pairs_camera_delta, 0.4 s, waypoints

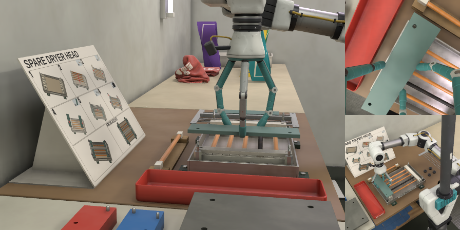R 153 25 991, 0 98 21, 19 -20 96, 68, tips 0 -46 199, 32 20 199, -32 20 199. Camera 325, 0 -98 -21

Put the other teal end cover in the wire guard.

position x=+27 y=-59 z=+150 grip=-15 thumb thumb_x=+0 thumb_y=+15 thumb_z=-1 index index_x=-3 index_y=-11 index_z=-1 middle middle_x=+3 middle_y=-11 middle_z=-1
